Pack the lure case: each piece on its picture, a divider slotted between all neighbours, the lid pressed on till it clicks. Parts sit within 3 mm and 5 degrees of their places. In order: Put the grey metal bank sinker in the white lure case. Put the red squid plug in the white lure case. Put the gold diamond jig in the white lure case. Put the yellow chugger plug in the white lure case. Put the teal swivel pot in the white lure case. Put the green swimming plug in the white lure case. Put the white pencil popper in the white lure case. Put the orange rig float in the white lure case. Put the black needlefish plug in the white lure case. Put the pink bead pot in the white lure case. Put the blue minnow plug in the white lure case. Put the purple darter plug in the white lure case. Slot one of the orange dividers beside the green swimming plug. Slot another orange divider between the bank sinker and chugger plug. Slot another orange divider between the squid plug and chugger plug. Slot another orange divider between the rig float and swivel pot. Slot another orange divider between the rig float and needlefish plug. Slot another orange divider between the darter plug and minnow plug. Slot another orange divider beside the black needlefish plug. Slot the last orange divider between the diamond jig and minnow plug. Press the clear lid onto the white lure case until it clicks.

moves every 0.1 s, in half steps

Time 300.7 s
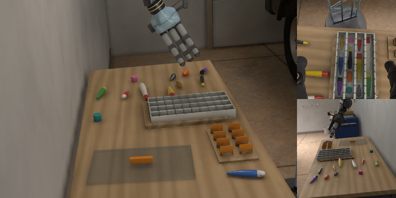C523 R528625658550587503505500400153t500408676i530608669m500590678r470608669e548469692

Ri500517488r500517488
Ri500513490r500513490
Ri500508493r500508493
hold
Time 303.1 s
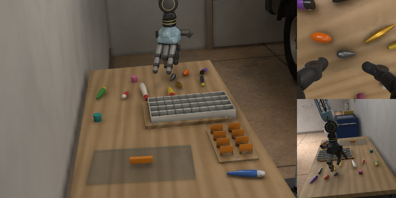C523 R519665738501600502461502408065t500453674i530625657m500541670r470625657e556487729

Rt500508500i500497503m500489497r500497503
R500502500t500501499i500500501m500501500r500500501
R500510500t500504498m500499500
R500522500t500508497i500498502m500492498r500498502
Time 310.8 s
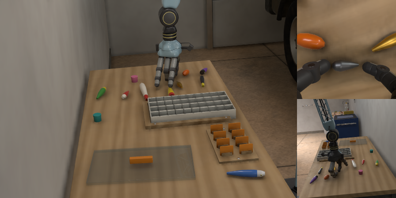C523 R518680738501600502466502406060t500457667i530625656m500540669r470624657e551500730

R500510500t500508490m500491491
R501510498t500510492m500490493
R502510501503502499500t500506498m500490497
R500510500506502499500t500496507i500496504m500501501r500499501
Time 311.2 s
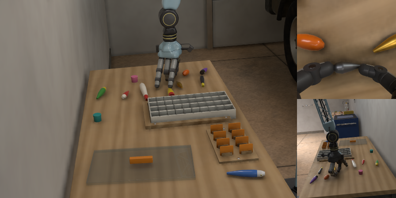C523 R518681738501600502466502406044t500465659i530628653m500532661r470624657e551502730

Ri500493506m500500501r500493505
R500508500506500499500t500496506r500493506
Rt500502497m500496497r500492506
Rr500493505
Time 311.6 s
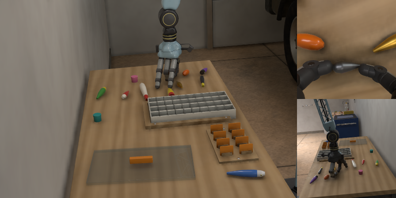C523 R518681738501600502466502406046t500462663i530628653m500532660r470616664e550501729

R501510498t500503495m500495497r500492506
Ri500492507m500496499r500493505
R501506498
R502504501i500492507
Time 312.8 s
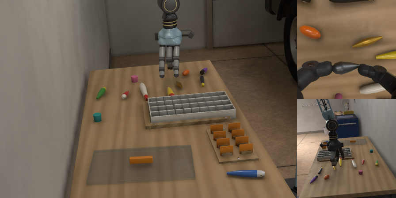C523 R518663726500600500490500401045t500463659i530613666m500531660r470608669e554485725

R497462386488434500500i500495504
R496480377488430497500
R498494374486428496500
R498498374487426494500
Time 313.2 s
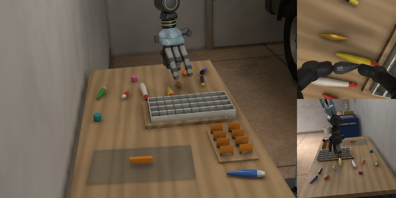C523 R517659701503600493539492408045t500463659i530609669m500531660r470608669e555482723

R498500374487426494500
R494498372488426493500
R495498375489428491500
R496500373490428489500
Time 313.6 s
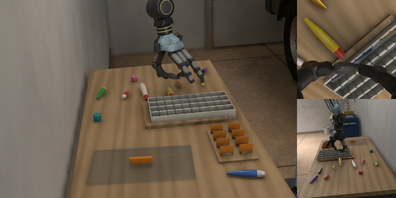C523 R517659675514598490580483442045t500463659i530609669m500531660r470608669e550489721

R494508372493428489500
R494514372495430490500
R496524380496434488500
R498530393497440489500
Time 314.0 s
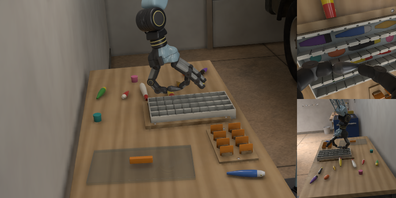C523 R516663649526596497596473488045t500463659i530609669m500531660r470608669e539501709

R499528422498456492500e461556441
R499518448499474497500e476538462
R501508479500488500500e490516482
hold
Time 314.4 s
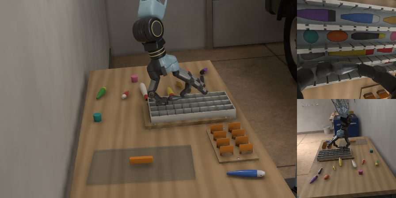C523 R516666640529596501596471505045t500463659i530609669m500531660r470608669e534509700

hold
hold
R502516501
R502532501500500500500
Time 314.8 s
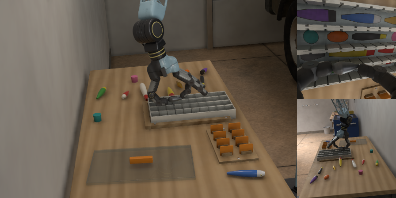C523 R516668640529596501596471505045t500463659i530609669m500531660r470608669e533510700

R503544502
R503542502
R502534501500500500500
R500524500
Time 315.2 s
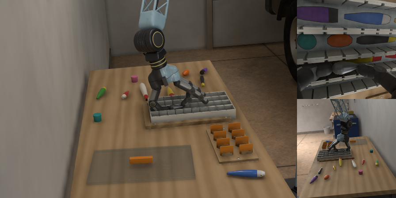C523 R516676641530596501595470505045t500463659i530609669m500531660r470608669e532517698

R500514500
R502508501t500501500i500499500m500497499
Rm500499500
R500502500t500500501i500501500m500501500
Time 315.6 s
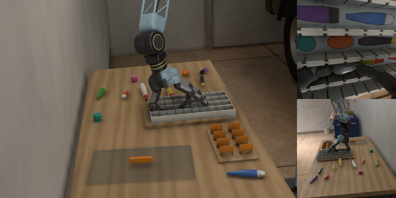C523 R517678641529596501595471505045t500463660i530608669m500531660r470608669e531518698

hold
Rt500498503i500504498m500504500r500504498
Rt500494508i500508494m500508506r500510493
Rt500496506i500509493m500507507r500512491
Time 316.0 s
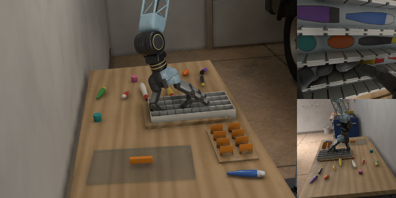C523 R516678641529596501596471505052t500462663i530615665m500537664r470614666e531518697

Ri500509493r500510492
Rt500493503i500508494r500507494
Rt500494501i500505495r500505496
Rt500494499i500503497
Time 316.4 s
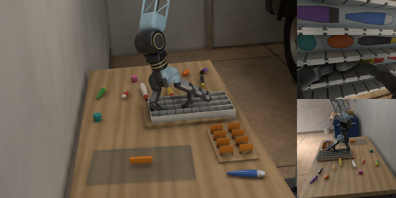C523 R517677641529596501596471505053t500463664i530622660m500539667r470624658e531517697

Rt500496497i500503497
R500504500t500495497
R500500500t500495499
R500494500t500496500i500505496
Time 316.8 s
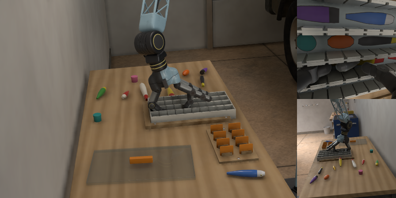C523 R517678641529596501596471505057t500459661i530622660m500539667r470625657e531518697

R500490500t500498501
R500490500t500499504i500502498
R500492500t500501503
Rt500501503
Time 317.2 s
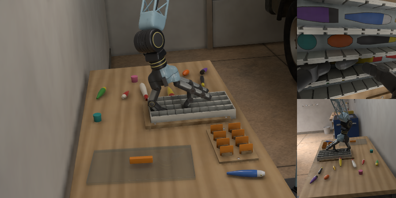C523 R516676641529596501595471505059t500458664i530625657m500539667r470624657e532517698

hold
hold
R502492501
R502482501
R500462500
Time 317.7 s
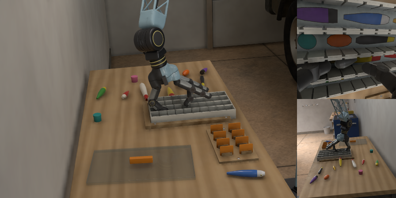C523 R517674641529596501595471505058t500458665i530625657m500539667r470624657e532515698

R503448499e512460512
R516440501500500507500e517438510
R532444501499500513500
R545456504499500521500
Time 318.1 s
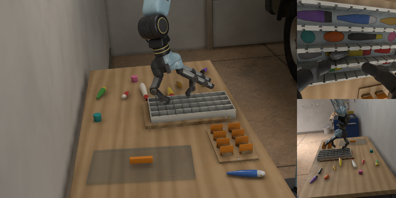C523 R520663641524597501597476505058t500458665i530625657m500539667r470624657e535503700

R550474503500500523500
R542490500498500518500
R529498499498498511500
R513500501500500504500
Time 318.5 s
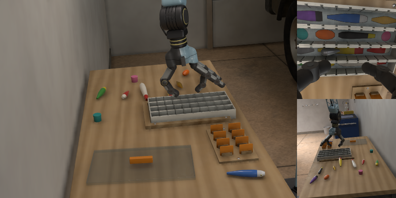C523 R528660641511599500599489505058t500458665i530625657m500539667r470624657e537489692

hold
R502500501500500500500
hold
hold
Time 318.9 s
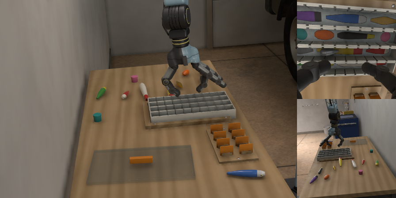C523 R528660642510599500599490505058t500458665i530625657m500539667r470624657e538488691

hold
Rt500493505m500507505
Rt500476512m500523511
Rt500464512m500539511
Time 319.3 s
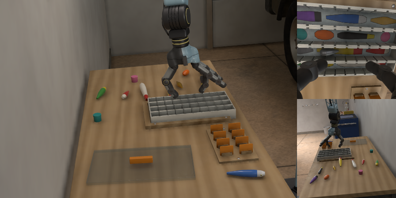C523 R528660641511599500599489506087t500445674i530625657m500555676r470624657e538488691

Rt500458505m500537506
Rm500525501
Rm500514498
Rt500493499
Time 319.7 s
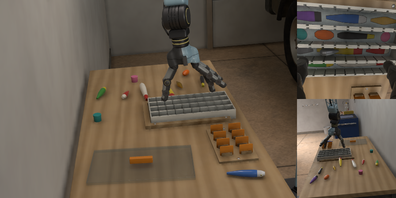C523 R528660641511599500599489506153t500410676i530625657m500588678r470624657e538488691

Rm500503499
R503500499
R512502500
R527504502500498500500
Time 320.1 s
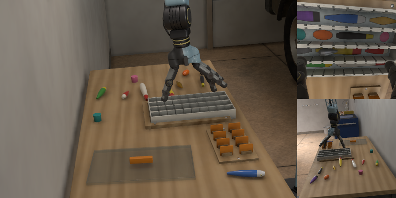C523 R530660642511599500599489506153t500407676i530625657m500590678r470624657e538488690

R551510505
R569514507501496498500e497492467
R567522506e492502467
R552526504e489512472
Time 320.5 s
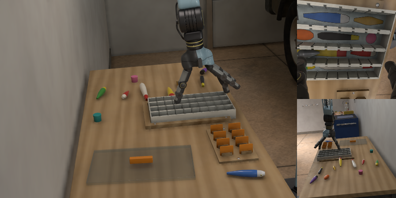C523 R542664643511599501599489508153t500407676i530625657m500590678r470624657e537487684

R528524503500498500500
R512518500
R502510501
hold
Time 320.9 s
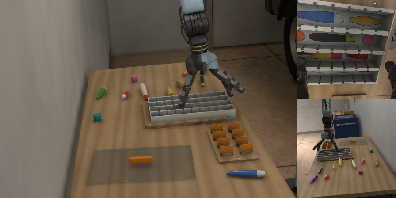C523 R545667643511599501599489509153t500407676i530625657m500590678r470624657e535490682

hold
hold
R500510500
R500518500
R501518498
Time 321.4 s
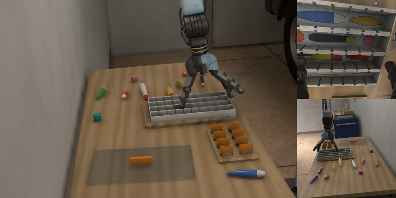C523 R545669643511599501599489509153t500407676i530625657m500590678r470624657e534492681

R501510498
R500504500
hold
hold
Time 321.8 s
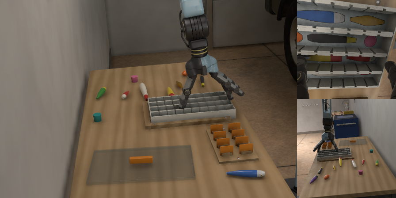C523 R545670643511599501599489509153t500407676i530625657m500590678r470624657e534493681

hold
hold
R500502500
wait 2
Rt500501500
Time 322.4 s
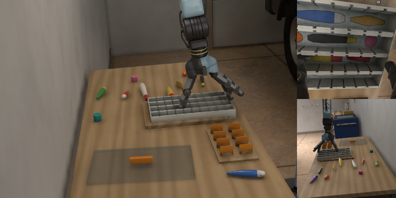C523 R545671643511599501599489509153t500407676i530625657m500590678r470624657e534493681

hold
hold
R494500499
R485502498501502498500
R479502496
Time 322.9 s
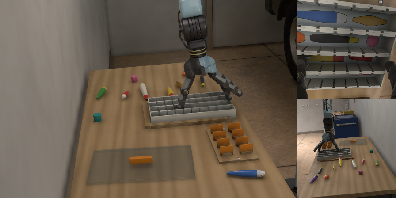C523 R543670643511599501599489508153t500408676i530625657m500590678r470624657e534493681

R479502496500502500500t500499499
R480502497
R480502497498502499500
R480502497499502497500
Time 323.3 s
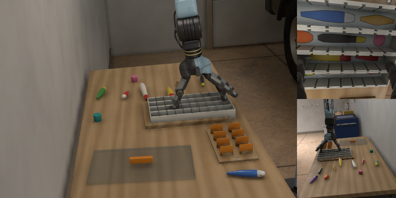C523 R538671642511599500599489507153t500407675i530625657m500590678r470624657e534493682

R480502497501502498500
R480502497501502498500
R479502499
R479502499500502500500
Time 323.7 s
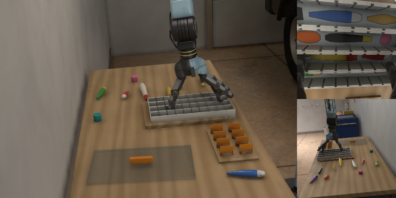C523 R534671642511599501599489506153t500407675i530625657m500590678r470624657e534495683

R479502499500502500500
R480500497501504498500t500500501
R480500497
R479500499e500514523
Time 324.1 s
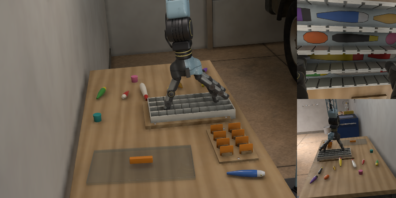C523 R530671641511599501599489504153t500406676i530625657m500590678r470624657e533496685

R480502497e500516523
R480502497498502499500e499512516
R482502498e499510509
R487502499t500501500e499510509
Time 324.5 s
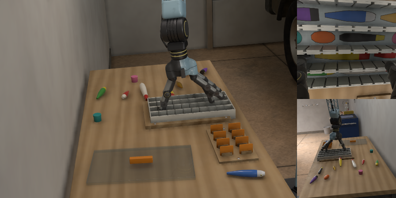C523 R526671641511599500599489503153t500407676i530625657m500590678r470624657e533497688

hold
R500498500
R500494500t500500499
R500486500
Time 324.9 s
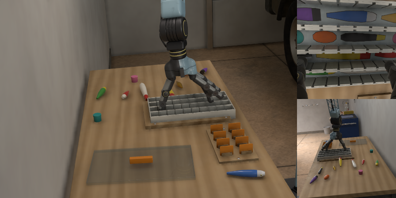C523 R526670641511599500599489503153t500408676i530625657m500590678r470624657e534497688

R498478499
R490468494506500501500t500499500
R473464486511500505500
R447472475519498507500
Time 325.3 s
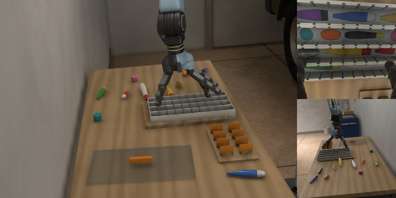C523 R522663639509599505600491503153t500407676i530625657m500590678r470624657e535492685

R425488466524496510500e486500412
R414498461530496512500e482514395
R416502460529496513500e483522393
R436500467524496510500
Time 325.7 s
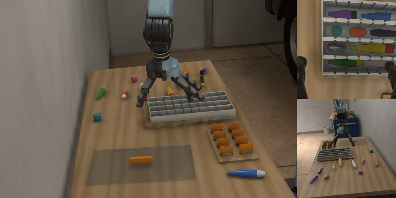C523 R505663632501597524600498504153t500407676i530625657m500590678r470624657e532494667

R457500478516496508500
R476500493509498505500
hold
hold
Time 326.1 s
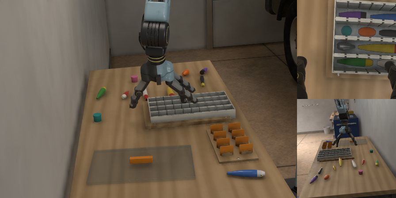C523 R501663630499596529600500505153t500407676i530625657m500590678r470624657e531496659

hold
R519500507494500499500
R541500518487502494500
R572498535476502490500
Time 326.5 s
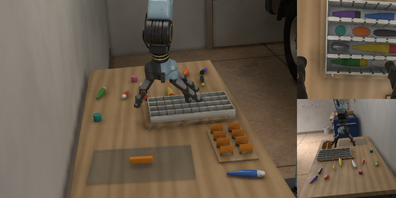C523 R506663632501597523600498505153t500407676i530625657m500590678r470624657e531494662

R594498546469502486500e517478618
R598506546467502485500e519492626
R584516540471502487500e516510615
R554522524480500490500e508520578
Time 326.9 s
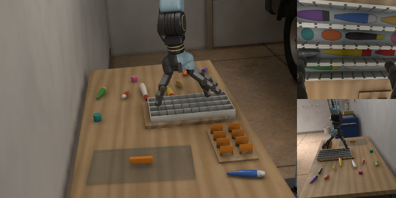C523 R525665640510599503599490505153t500407676i530625657m500590678r470624657e535492684

R526522511e500522538
R511516502497500498500
R503508499
hold
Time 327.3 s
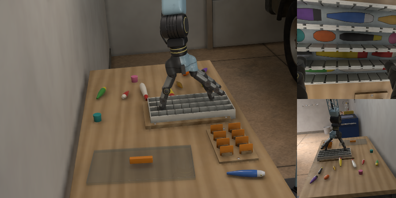C523 R527667641511599500599489505153t500407676i530625657m500590678r470624657e535495689

hold
R499508502
R501518503
R501518503
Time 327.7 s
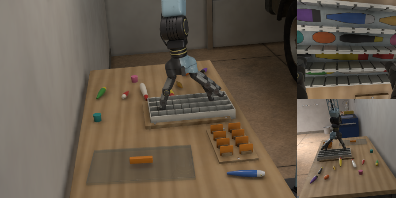C523 R527670642511599500599489505153t500407676i530625657m500590678r470624657e534496689

R500512500
hold
hold
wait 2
R500502500
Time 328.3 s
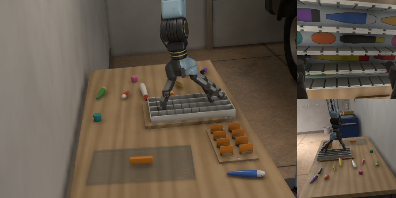C523 R526671641511599500599489505153t500407676i530625657m500590678r470624657e534498688

hold
hold
hold
hold
R498500499
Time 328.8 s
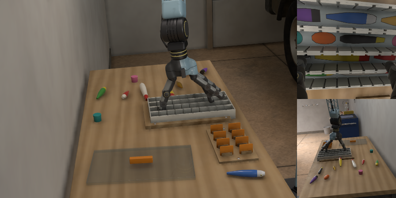C523 R526671641511599500599489505153t500407676i530625657m500590678r470624657e534497688

hold
hold
hold
R498498499
R498494499
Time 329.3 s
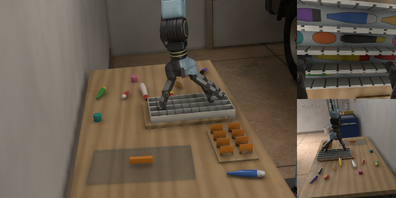C523 R526670641511599500599489505153t500407676i530625657m500590678r470624657e534497688

R500486500
R500478500
R487468494504500500500
R472464488510500504500
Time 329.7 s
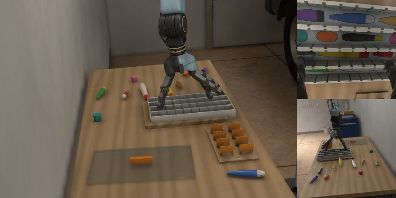C523 R524665641511599502599489505153t500407676i530625657m500590678r470624657e535494688

R446472474518500509500
R427486462526500511500e484496403
R414496457530498512500e481514390
R415502459529498513500e483522393
